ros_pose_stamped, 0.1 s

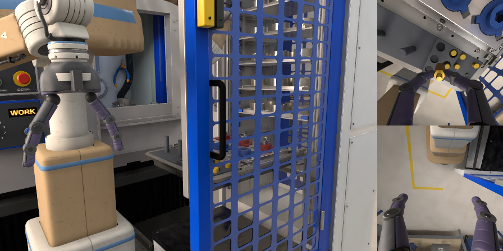R 340 -65 183, 0 0 -100, 0 100 0, 126, tips 0 -74 146, 0 74 147. L 69 400 100, 0 0 -100, 86 51 0, 15, tips 0 15 145, 0 -17 146. Base. Camera 833 -186 304, -80 58 -17, 59 81 -2
right_pose: {position: {x: 0.3398, y: -0.0647, z: 0.1834}, orientation: {x: 0.000, y: -1.000, z: 0.000, w: 0.001}}
right_gripper: {position: 0.1261}
right_thumb: {thumb_x: 0.0000, thumb_y: -0.0744, thumb_z: 0.1461}
right_index: {index_x: 0.0000, index_y: 0.0736, index_z: 0.1467}
left_pose: {position: {x: 0.0687, y: 0.3998, z: 0.0997}, orientation: {x: 0.492, y: 0.870, z: 0.000, w: 0.002}}
left_gripper: {position: 0.0152}
left_thumb: {thumb_x: 0.0000, thumb_y: 0.0149, thumb_z: 0.1452}
left_index: {index_x: 0.0000, index_y: -0.0169, index_z: 0.1462}
base: {forward: 0.0000, left: 0.0000, turn_left: 0.000}

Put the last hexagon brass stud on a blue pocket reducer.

right_pose: {position: {x: 0.3398, y: -0.0645, z: 0.1834}, orientation: {x: 0.000, y: -1.000, z: 0.000, w: 0.002}}
left_pose: {position: {x: 0.0895, y: 0.4533, z: 0.1102}, orientation: {x: 0.496, y: 0.868, z: -0.001, w: 0.002}}
left_gripper: {position: 0.0004}
left_thumb: {thumb_x: 0.0000, thumb_y: -0.0084, thumb_z: 0.1327}
left_index: {index_x: 0.0000, index_y: 0.0191, index_z: 0.1253}
base: {forward: 0.0000, left: 0.0001, turn_left: 0.000}
